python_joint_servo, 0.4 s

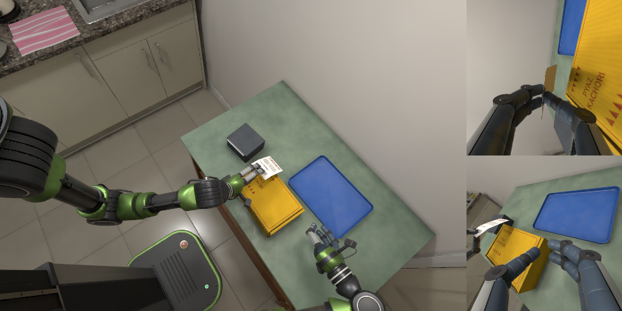R joints 20 17 89 82 -111 59, 605 -197 1025, 46 62 -64, 49 -77 -40, 12, tips 0 -15 145, 12 14 146, -12 14 146. L joints -30 -6 120 -19 -84 31, 561 67 1031, 96 6 -26, -26 -1 -97, 0, tips 0 5 144, 12 -7 146, -12 -7 146. Torso joints 688. Base. Camera 308 -145 1830, 24 35 -90, 84 -55 1
right.servo_j([0.354, 0.298, 1.551, 1.423, -1.937, 1.038])
right.gripper.move(0.012)
right.move_thumb(0.000, -0.015, 0.145)
right.move_index(0.012, 0.014, 0.146)
right.move_middle(-0.012, 0.014, 0.146)
left.servo_j([-0.531, -0.104, 2.092, -0.333, -1.466, 0.539])
left.gripper.move(0.000)
left.move_thumb(0.000, 0.005, 0.144)
left.move_index(0.012, -0.007, 0.146)
left.move_middle(-0.012, -0.007, 0.146)
torso.move(0.688)
base.move(0.000, 0.000, 0.000)

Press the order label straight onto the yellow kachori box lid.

right.servo_j([0.228, 0.350, 1.477, 1.374, -1.937, 1.184])
right.move_middle(-0.012, 0.014, 0.147)
left.servo_j([-0.749, 0.036, 1.929, -0.403, -1.494, 0.684])
left.move_thumb(0.000, -0.008, 0.137)
left.move_index(0.012, 0.003, 0.141)
left.move_middle(-0.012, 0.004, 0.141)
